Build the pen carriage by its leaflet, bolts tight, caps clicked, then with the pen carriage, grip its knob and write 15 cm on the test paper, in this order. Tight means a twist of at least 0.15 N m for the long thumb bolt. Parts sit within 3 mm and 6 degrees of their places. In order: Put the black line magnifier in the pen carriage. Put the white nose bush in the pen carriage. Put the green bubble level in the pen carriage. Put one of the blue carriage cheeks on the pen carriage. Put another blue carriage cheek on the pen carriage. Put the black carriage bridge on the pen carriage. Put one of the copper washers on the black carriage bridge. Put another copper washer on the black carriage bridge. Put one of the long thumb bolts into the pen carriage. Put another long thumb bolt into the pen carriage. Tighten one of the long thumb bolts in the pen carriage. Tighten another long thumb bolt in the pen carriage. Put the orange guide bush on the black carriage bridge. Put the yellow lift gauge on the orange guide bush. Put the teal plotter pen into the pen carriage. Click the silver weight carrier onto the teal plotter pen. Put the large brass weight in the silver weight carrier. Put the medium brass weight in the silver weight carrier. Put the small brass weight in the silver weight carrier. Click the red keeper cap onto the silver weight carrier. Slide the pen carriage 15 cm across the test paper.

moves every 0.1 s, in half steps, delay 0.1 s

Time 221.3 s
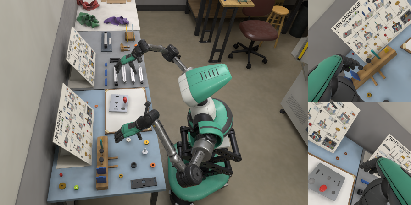C547 R472759555499600500400499502096t515488623i521606624m504606625r487607622l472604602e544757608 L484764432500600500600500499096t515512623i521394624m504394625r487393622l472396602e557766382

hold
R502496499
R503488500e497498497 L500502500e506494498
R503478500e497492497 Le510488497
R503472500e499482496 Le516480497
R504466499500500503500e505472496 L501502502e520474493
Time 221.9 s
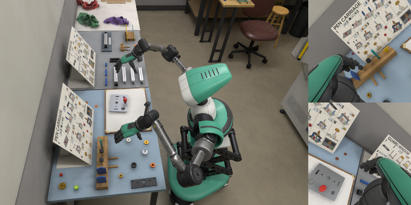C547 R472756555499600500400499501096t515488623i521606624m504606625r487607622l472604602e544755607 L484764432500600500600500499096t515512623i521394624m504394625r487393622l472396602e558764382

R504466499e506470495 L502506499e522472492
R502458499e508460494 Le526466494
R500460500e506460492 Le526466494
R500458500e506460492 Le522466495
